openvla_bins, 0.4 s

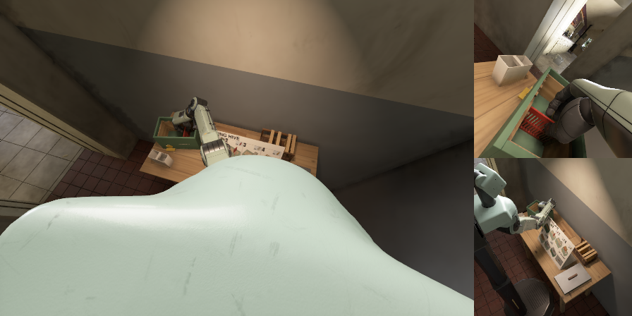R -334 -181 1000, -9 34 94, -99 -10 -5, 14, tips 19 40 149, 31 73 150, 8 73 150, -14 48 79. Base. Camera 966, 0 -40 -91

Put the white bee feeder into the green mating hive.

125 115 88 130 129 131 53 128 124 128 128 133 128 128 132 128 128 128 128 128 128 128
